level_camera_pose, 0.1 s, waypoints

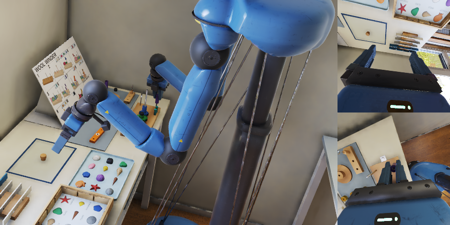R 94 977 1831, 13 94 32, 93 0 -37, 16. L -223 824 1154, -42 90 9, -20 0 -98, 94. Base. Camera 1071, 8 50 86, 99 -15 0
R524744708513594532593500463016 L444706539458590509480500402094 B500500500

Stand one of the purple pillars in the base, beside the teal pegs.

R524748708513594531593500463000 L444706539458591508480500402094
